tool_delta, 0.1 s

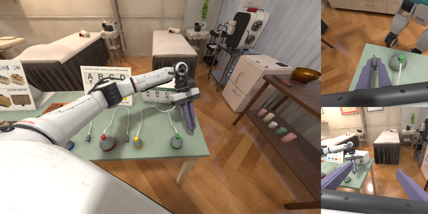R 456 129 1, -29 27 92, 94 23 23, 128. L 146 417 297, 26 80 -55, -91 0 -42, 15. Base. Head 26 45. Camera 1284, 0 70 71, 100 0 0

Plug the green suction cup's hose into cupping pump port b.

R500500500500500500500 L493513466521501472485 E499500
